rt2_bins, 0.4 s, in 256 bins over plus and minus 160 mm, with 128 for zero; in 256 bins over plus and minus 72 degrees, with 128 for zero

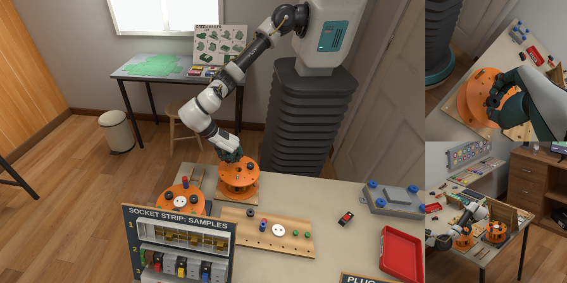R 427 -394 132, 0 0 -100, 4 100 0, 20, tips 15 30 123, 24 65 125, 6 64 124, -10 42 56, -22 42 51. Base. Camera 978 -398 685, -76 -6 -65, -5 100 -4

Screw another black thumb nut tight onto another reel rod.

0 127 128 123 128 128 128 242 128 128 128 128 128 128 128 128 128 128 128 128 128 128 128 128 128 128
